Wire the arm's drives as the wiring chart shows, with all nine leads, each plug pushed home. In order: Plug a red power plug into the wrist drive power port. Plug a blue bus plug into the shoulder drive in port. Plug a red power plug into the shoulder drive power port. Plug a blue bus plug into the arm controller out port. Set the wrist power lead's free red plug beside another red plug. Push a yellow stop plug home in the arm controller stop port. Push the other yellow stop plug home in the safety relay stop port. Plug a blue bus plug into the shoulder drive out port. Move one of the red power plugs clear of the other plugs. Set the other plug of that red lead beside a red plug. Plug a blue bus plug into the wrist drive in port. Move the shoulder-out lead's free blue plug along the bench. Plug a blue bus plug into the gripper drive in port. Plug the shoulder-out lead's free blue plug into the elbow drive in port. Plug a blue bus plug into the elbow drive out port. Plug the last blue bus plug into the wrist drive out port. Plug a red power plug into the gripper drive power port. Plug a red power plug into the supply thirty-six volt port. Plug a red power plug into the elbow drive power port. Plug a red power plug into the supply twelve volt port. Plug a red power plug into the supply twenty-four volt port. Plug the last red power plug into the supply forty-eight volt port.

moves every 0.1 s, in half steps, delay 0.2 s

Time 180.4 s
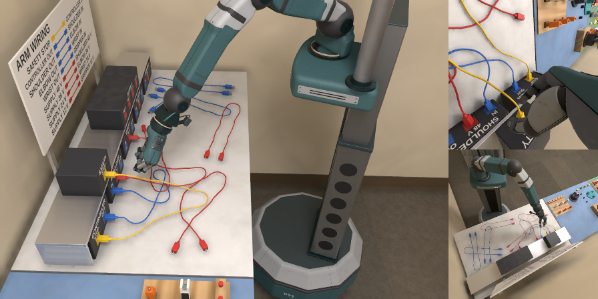C542 R437709475434569530498538408018t515524624i515569625m506543574e520596515

R546514594492526490500
R544516593492526490500
R544516593494526491500
R546516594494528491500
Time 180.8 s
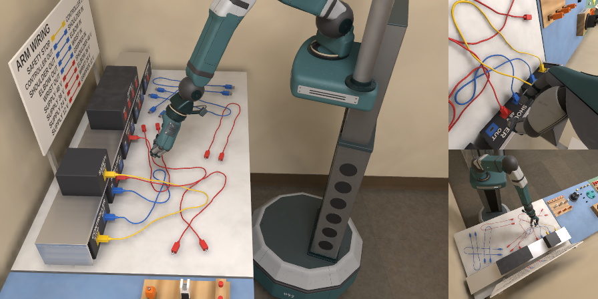C542 R448712495445575537483534407018t515524624i515569625m506543574e521588522

R546514594494530491500
R546514594494530491500
R546516594493530493500
R544516593493532493500
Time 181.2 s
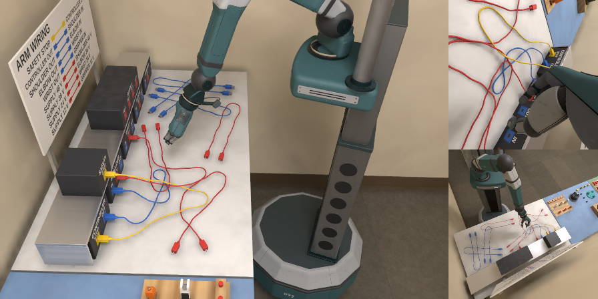C542 R458716514458580543467530411018t515524624i515569625m506543574e521583529

R545516596493534493500
R545514596493534493500
R545514596492534495500
R545514596492536495500
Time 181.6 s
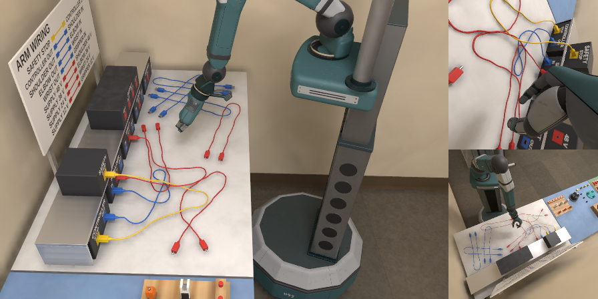C542 R468719534473584546448527419018t515524624i515569625m506543574e520581538

R542514592492536495500
R540514588493534496500
R536512576495530497500
R527508561495524497500
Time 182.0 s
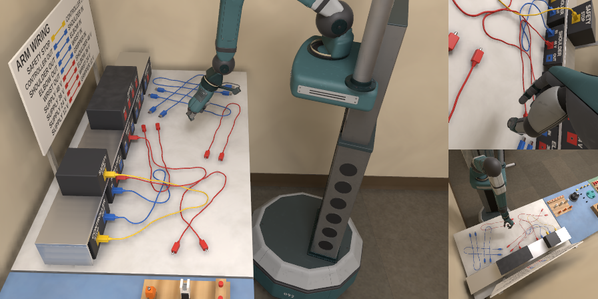C542 R478722552488588546429525434018t515524624i515569625m506543574e519581549

R517506540497516498500
hold
hold
hold
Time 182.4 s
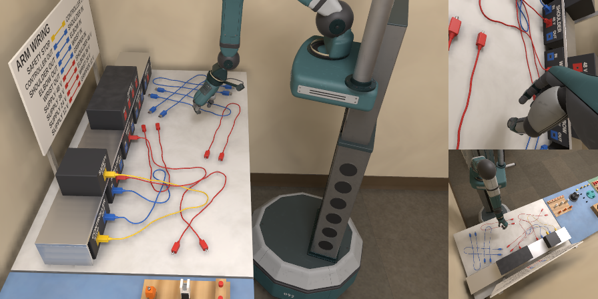C542 R483724563497589545420525445018t515524624i515569625m506543574e518581557

hold
hold
R499500502
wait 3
B500500492
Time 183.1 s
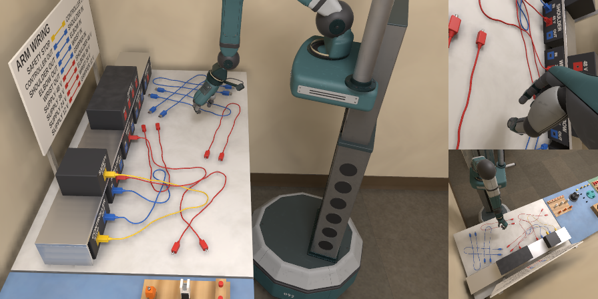C542 R483724563497589545420525445018t515524624i515569625m506543574e518581558

B500500477
R501498503500500500500 B500500458
B500500445
R501500503 B500500438
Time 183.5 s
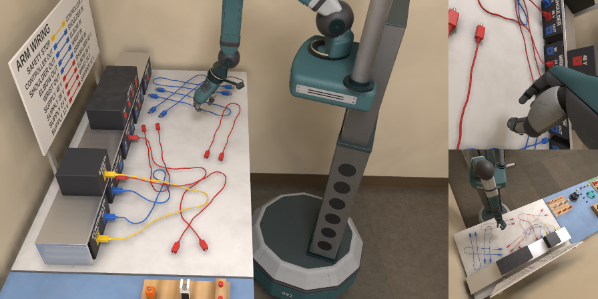C542 R484724568499589545418525448018t515524624i515569625m506543574e518581560

B500500439
B500500446
B500500460
B500500478
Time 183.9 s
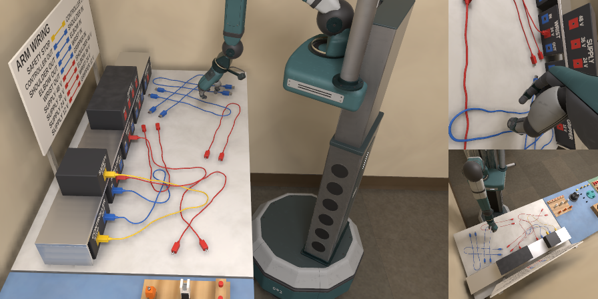C542 R489724589507589545410525464018t515524624i515569625m506543574e522581574

B504500494
R499500497 B514500500
B527500501
B540500500
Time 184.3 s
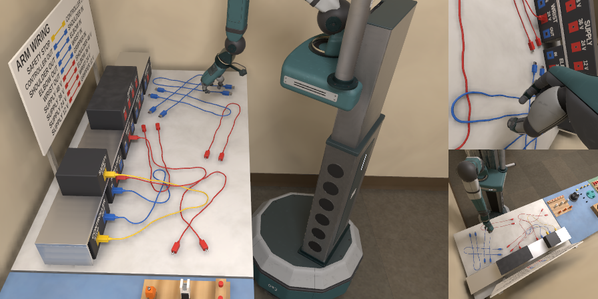C542 R491724596509589544408525469018t515524624i515569625m506543574e523581581

B550500500
R499500502 B558500500
B562500499
B563500499
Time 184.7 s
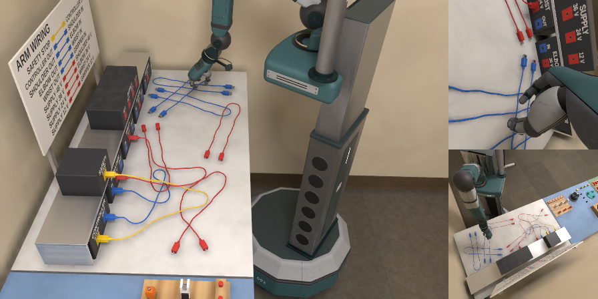C542 R476724606509589544408525469018t515524624i515569625m506543574e511581589

B562500499
B557500499
B548500499
B537500500
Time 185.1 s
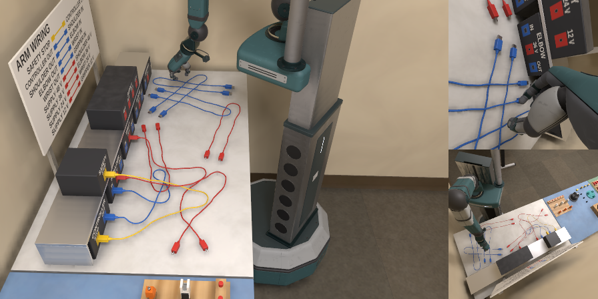C542 R454724622510589544408525469018t515524624i515569625m506543574e489581605

B525500500
hold
B502500509
B499500525
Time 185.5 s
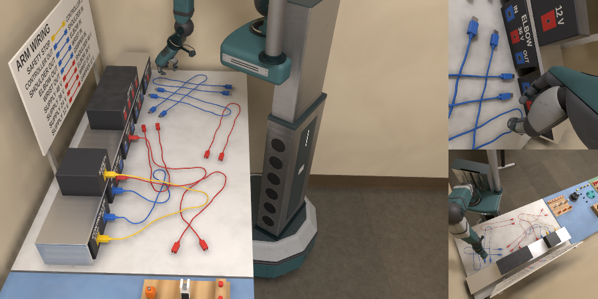C542 R443724631510589544408525469018t515524624i515569625m506543574e476581615

R501500498 B500500543
B500500556
R499500497 B500500563
B500500563
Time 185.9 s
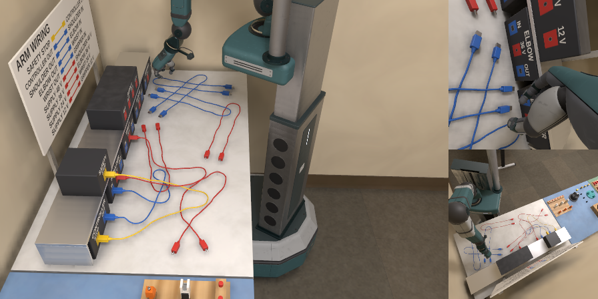C542 R439724621506589545411525461018t515524624i515569625m506543574e474581610

B500500556
B500500542
R499500502 B500500525
R501500503
